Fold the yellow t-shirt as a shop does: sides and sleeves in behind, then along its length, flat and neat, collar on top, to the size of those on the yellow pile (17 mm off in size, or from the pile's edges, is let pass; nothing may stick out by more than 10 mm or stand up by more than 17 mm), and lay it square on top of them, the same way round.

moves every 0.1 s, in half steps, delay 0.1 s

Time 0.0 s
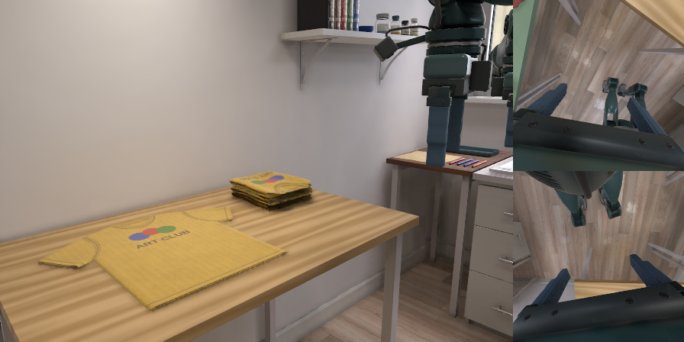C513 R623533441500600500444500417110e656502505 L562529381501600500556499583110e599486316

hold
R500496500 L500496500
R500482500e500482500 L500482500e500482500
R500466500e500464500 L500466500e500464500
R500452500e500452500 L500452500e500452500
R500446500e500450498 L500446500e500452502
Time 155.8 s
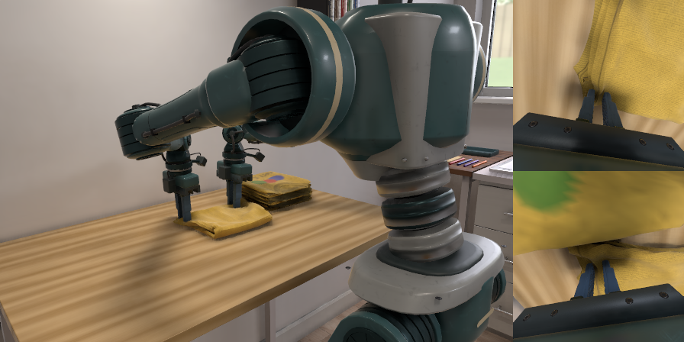C513 R481593530496600496566500425014e556533519 L450595503504600504566500425013e448524428

R500506502500500500497 L500506500500500500497
hold
R500506502502500500497 L500506498500500500497
hold
R500508502500500500497 L500508500498500498497
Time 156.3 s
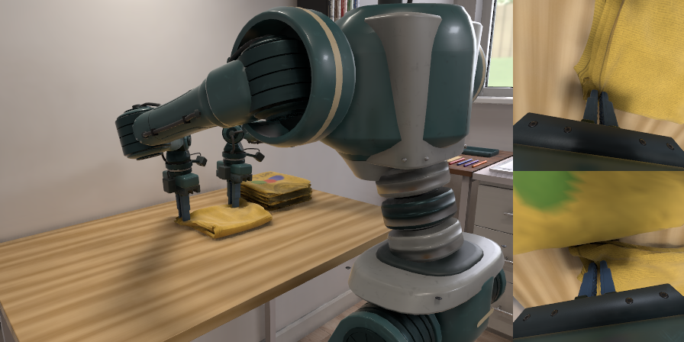C513 R480593530496600496566500425008e556532519 L450595503504600504566500425005e448524427

hold
R500506502
L500506498500500500500
hold
R500506502500502500508 L498508500500500500508
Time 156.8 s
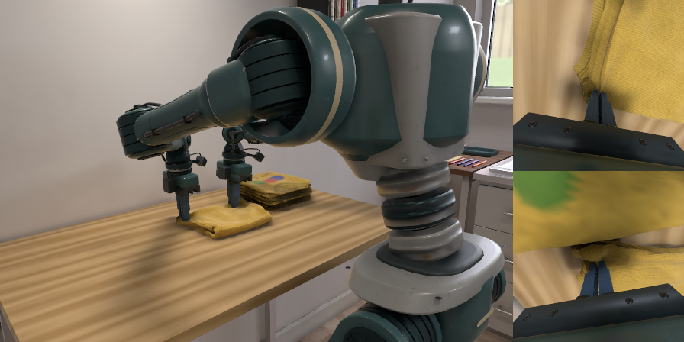C513 R480593530496600496567500425004e556533519 L450595503504600503566500425002e448524428

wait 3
R500508502 L500506500
hold
hold
R502506502
hold
hold
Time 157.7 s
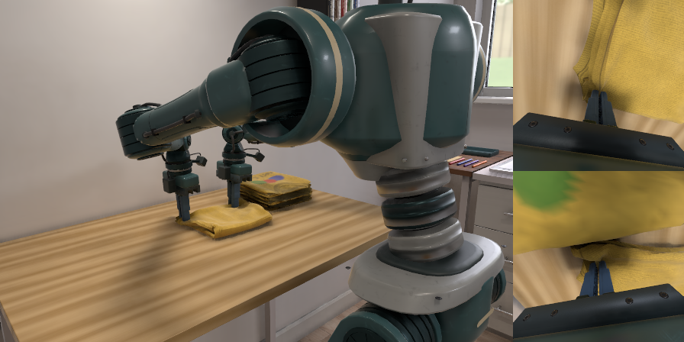C513 R480593530496600496566500425005e556533519 L450595503504600503566500425003e448524428

hold
R500508502
hold
R500506502
L498508500
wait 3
R502500502500500498505 L500500498500500500505
R502490500 L502492498
R504478499 L503478495
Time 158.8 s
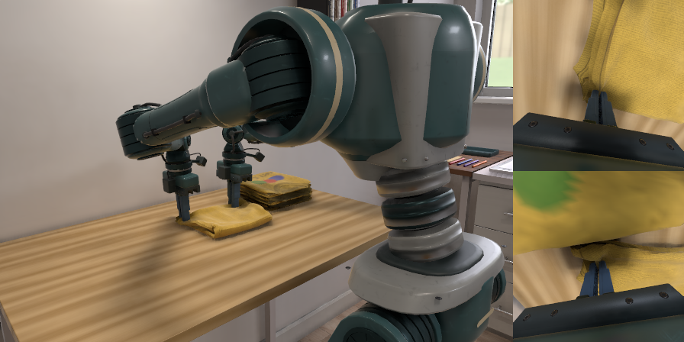C513 R481593530496600496566499425004e556532519 L450595503504600504566500425003e447524427

R506466497 L505466493
R509456492 L508456490
R510452488500498500500 L510452488
R512448486 L514448485498500500500
R513448483497500496500 L515448483496498499500
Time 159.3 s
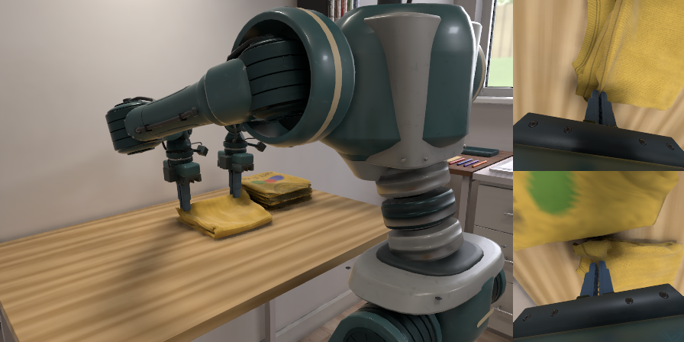C513 R482583528496600496567500425004e560529522 L452585500504600504566500425003e443519424

R517448481 L519448480495500497500
R520450478495500497500 L520450476495500497500
R524450473495500497500 L524450473495500497500e485474484
R527452471495500495500 L525452471495500497500
R527458469495500495500 L527458469495500495500
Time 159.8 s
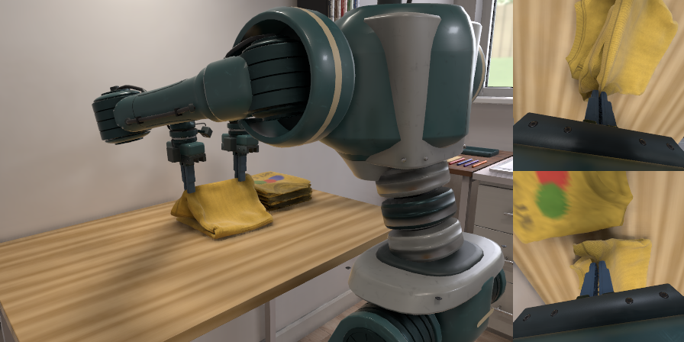C513 R487569522499600493566496425004e563525525 L457571495506600500566496425003e440513420

R529462468495500495500 L529462468495500495500
R531466468495500495500e516484511 L528468466495500495500
R532470466493500493500e515474514 L530470466493500493500
R534474463493500493500e519472515 L532474464493500493500
R533478461493500493500e517472513 L535478461493500493500
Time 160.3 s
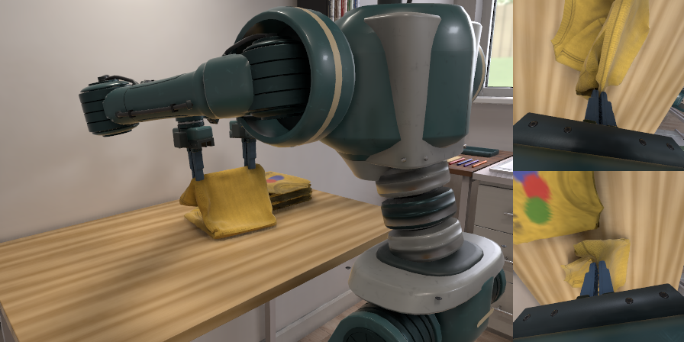C513 R495560514503599489566490426004e567520528 L464562486511599496566489426003e437511416

R534482463493500493500e517470513 L534482463493500495500
R530486466493500493500e516474511 L528486466493500495500
R524490475e512478508 L522492476495500495500
R515494481497500496500e507486505 L515496483
R508498490498500498500e505490503 L508498490
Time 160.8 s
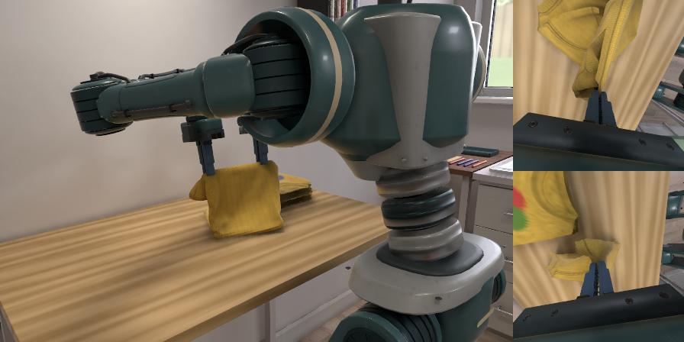C513 R503556505507599485565484426004e571514531 L472558478515598491566483426003e436510413

hold
hold
hold
hold
hold
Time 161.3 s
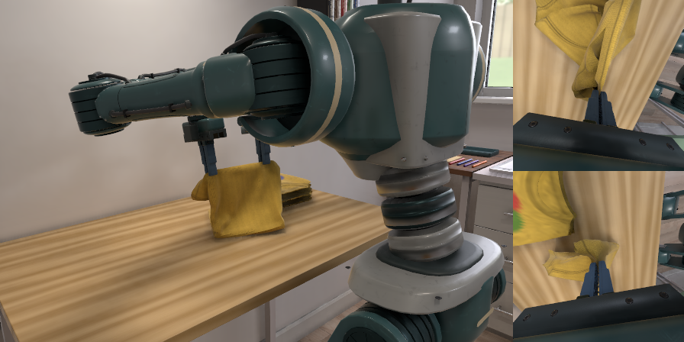C513 R503556504508598484565482426004e571514531 L472558477515598491565483426003e436510413

hold
hold
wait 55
R495500505 L496500503
R490500510502500502500 L493500507
R483500517 L488500514500500502500
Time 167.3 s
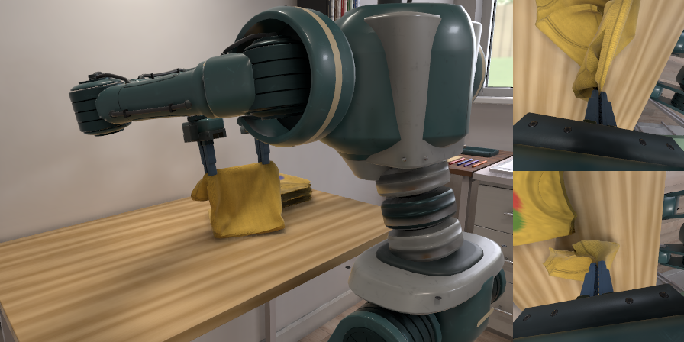C513 R502556505508598484565483426004e570514531 L472558478515598491566483426003e436510413

R478502522503500504500 L483502519502500502500
R473506529503500504505 L478506524505500503500
R467508532505500505500 L476508527505500503500
R466510535505500505500 L475510529505500503500
R466512535505500505500 L475512529505500503500
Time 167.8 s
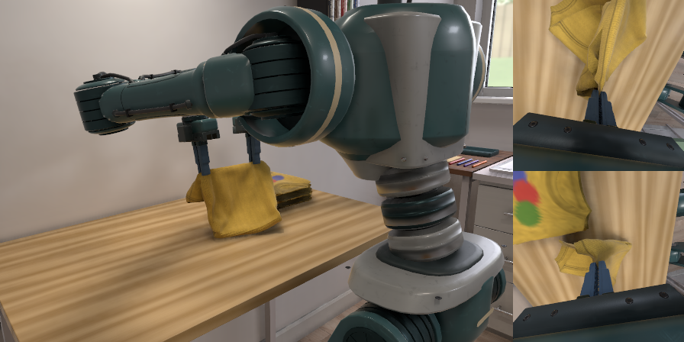C513 R495558513505599487566487426004e566513530 L466559484513599494566487426003e437510416

R467516532505500505500 L475514527505500505500
R469518532507500505500 L475516527505500505500
R471522530 L475518527505500503500
R471526530505500503500 L475524527505500503500
R471534528505500505500 L476530525503500504500
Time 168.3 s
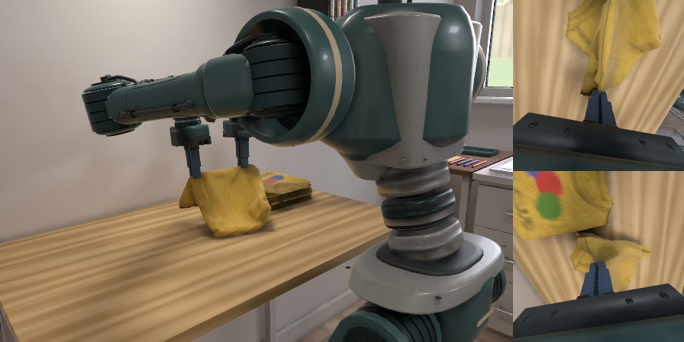C513 R487563521502600491566492425004e561514527 L459564491510600498566492426003e439512419

R473538529505500505500 L478536524503500506500
R475542527 L478540522505500505500
R476546525505500503500 L478542522
R479548518505500505500 L481542520505500503500
R483546517505500505500 L483542519
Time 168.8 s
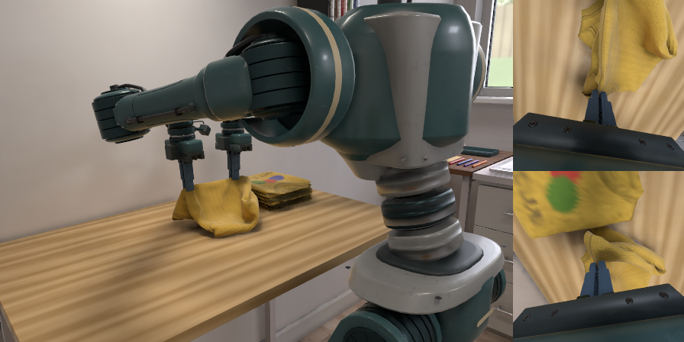C513 R481574527498600494566497425004e557518524 L454574497506600501566496425003e442516422

R486542515 L485542517e510510510
R488544510 L486540515502500502500
R490544510502500502500 L486538513
R491540508 L490538510502500502500
R495536505 L491534508
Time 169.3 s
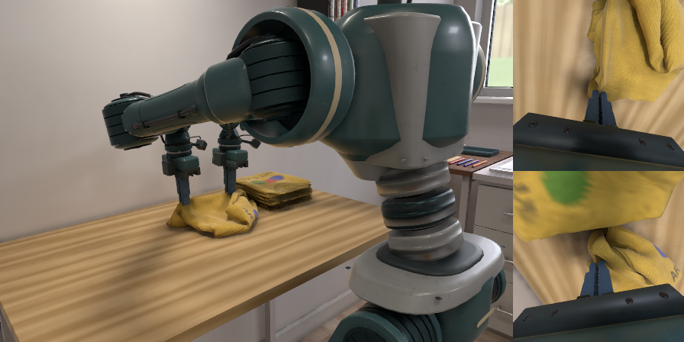C513 R478585530497600496566499425004e553522521 L450585500505600502566498425003e444520425

R497530505 L495528507
R496522503 L497522505
R498516500 L498516502
R500510500 L498508500
R500504500500500502500
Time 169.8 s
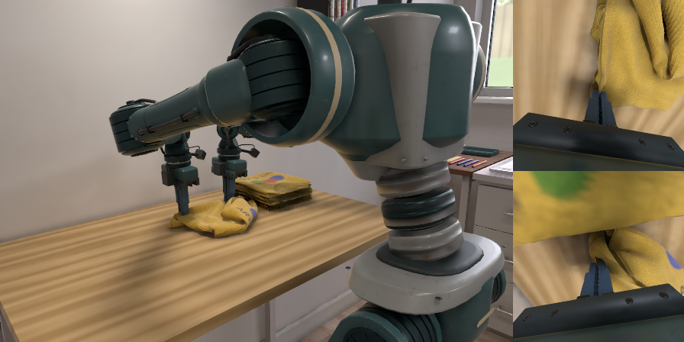C513 R477591531497600496566499425004e552525519 L449590501505600503566499425003e446522426

hold
hold
hold
R500500500500500500527
hold
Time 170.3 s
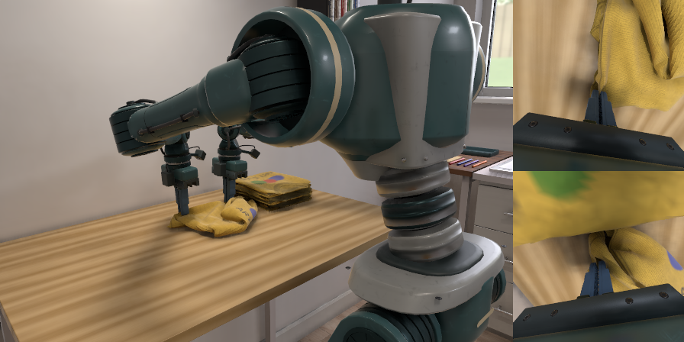C513 R477591531496600496566500425009e552525520 L449590501505600503566499425003e446522426

hold
hold
hold
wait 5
R500498500
R500492500
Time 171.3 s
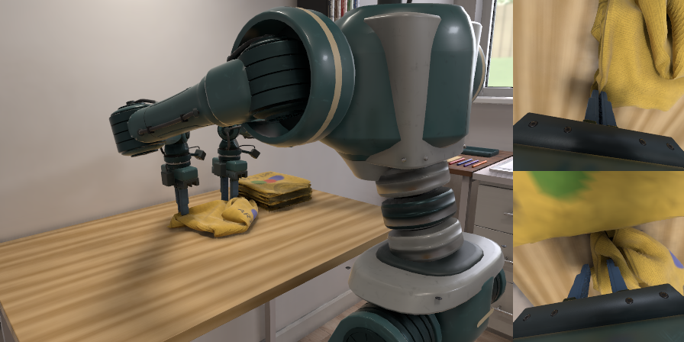C513 R477591531496600496566500425031e552525520 L449590501505600503566499425003e446522426

R500486500
R500476500
R500468500
R500460500 L500498500
R500458500
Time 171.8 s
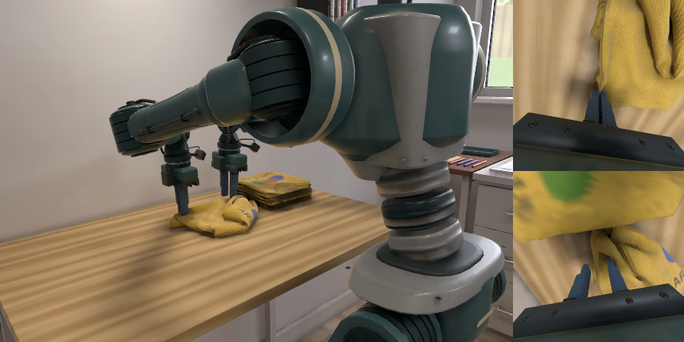C513 R477584531496600496567500425031e553522521 L449590501505600503566499425003e446522426

R500458502500500498500 L500496500
R502460502 L500492500
R506460501 L503484495
R512460500498500498500 L504476489
R516458499497500496500 L507466484
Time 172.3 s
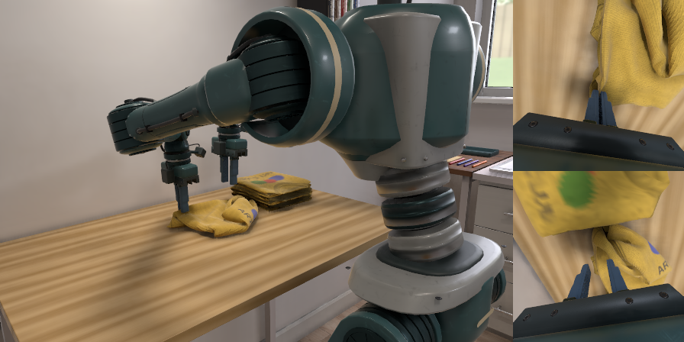C513 R478573531497600496567499425031e555517524 L450587500504600503566499425003e445521425

R518456499 L509460480
R520458498498500498500 L510454476498500498500
R524458498498500498500 L509450474
R524462496497500496500 L513450473
R523464494497500496500 L513452473498500498500e484476479
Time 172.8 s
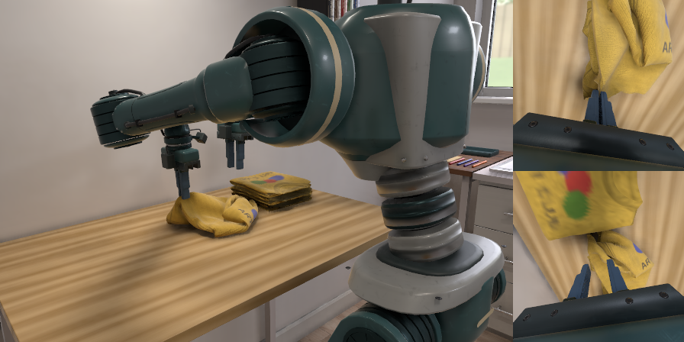C513 R484562530499600494566496425031e559512527 L453575494505600502566498425003e440516419

R521466494 L513456471e484474481
R521470490498500498500 L515462471497500496500
R520474488 L517464468495500497500
R520474486498500498500 L518464468495500497500
R522474486497500496500 L520464466495500497500
